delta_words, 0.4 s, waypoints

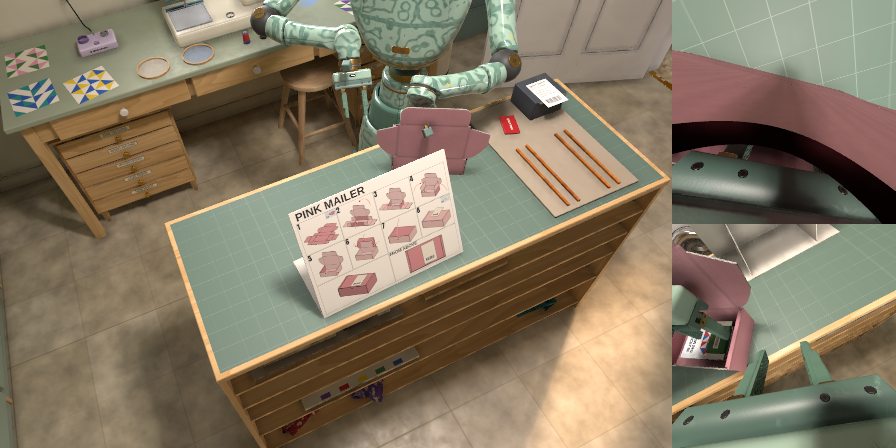R 16 1090 1200, 11 74 -66, -99 1 -15, 45. L 197 1160 1128, 0 100 1, -100 0 9, 62. Base. Camera 1220, -3 81 59, 100 4 0

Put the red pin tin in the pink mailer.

R up 1 away 1 L right 40 up 40 away 20 cw 12 tipleft 3 open 7 B500500500
